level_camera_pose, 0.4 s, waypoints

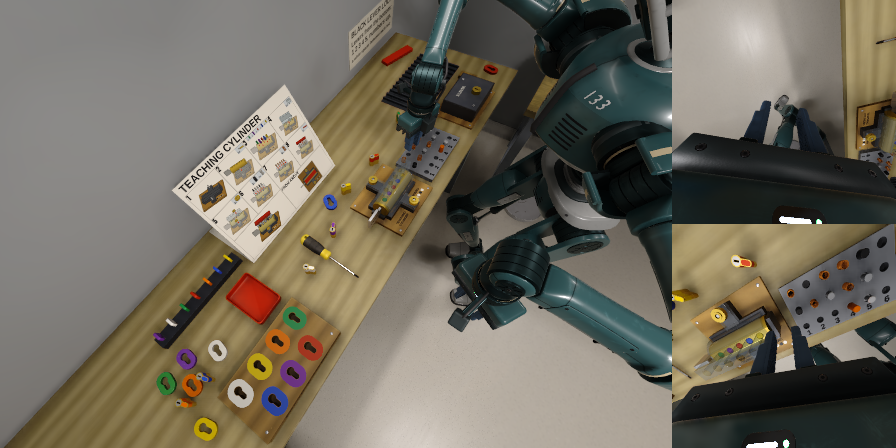R 175 683 617, -1 100 -1, 76 2 65, 21. L 215 607 136, 0 100 0, -44 0 90, 36. Base. Camera 823, -6 88 47, 100 7 0
R544671404499600499576502565021 L554652284500600500456500590036 B500500500

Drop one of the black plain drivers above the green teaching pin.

R550687408500600499577501564021 L554652284500600500457500590036 B500500501
